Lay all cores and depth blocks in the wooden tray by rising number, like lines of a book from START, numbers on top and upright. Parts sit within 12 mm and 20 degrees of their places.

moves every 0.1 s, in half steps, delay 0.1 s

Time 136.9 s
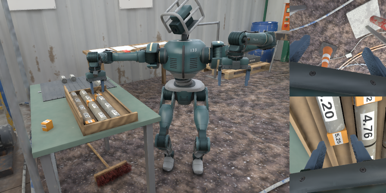C521 R421610559499600500410499455052e429572632 L600588495500600500598500479110e659545541

R483486597e515502589
R481500605e523510595 Le502502501
R482500606
R482500606
R482502606e546486590 Le502500501
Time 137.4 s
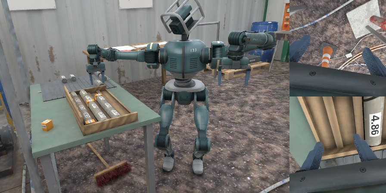C521 R416605584499600500410499456064e434573654 L600588495500600500598500479110e658545541

R481502605e554462589
R481498605500500500500e562450584
R482498603e564456574
R482498603e564456562
R483500594e558468550
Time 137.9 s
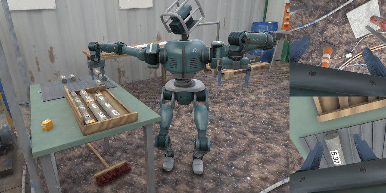C521 R411605613499600500411499455064e449565677 L600588495500600500598500479110e659545541

R485500581e545486537
R492500548e526500522
R499500516
hold
hold
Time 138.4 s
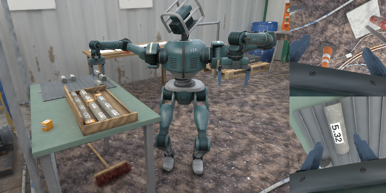C521 R408605630499600500411499455064e459561686 L600588495500600500598500479110e659545541

R498522499
R497544498501498498500
R498560499
R499564502
R499556502
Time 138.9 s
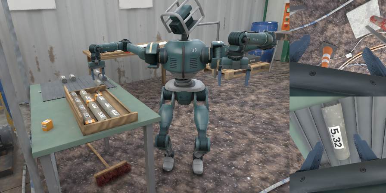C521 R408613630499600501411500454064e458562686 L600588495500600500598500479110e659545541

R498540499e499514502
R501520498
R500506500
hold
R500500500500500500460
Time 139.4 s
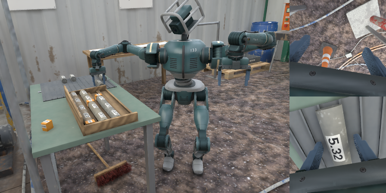C521 R408622630499600501411500455064e458564686 L600588495500600500598500479110e659545541

R500500500500500500460
R500498500500500500460
R500498500500500500460
R500500500500500500460
R500500500500500500490
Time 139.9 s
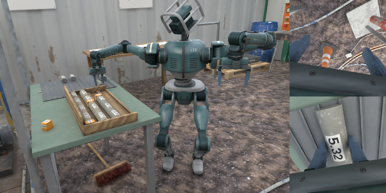C521 R408622630499600501411500455042e458564686 L600588495500600500598500479110e659545541

R500496500500500500490
R500474500500500500490
R499448497
R501424491
R503414478
R504440447e468494472
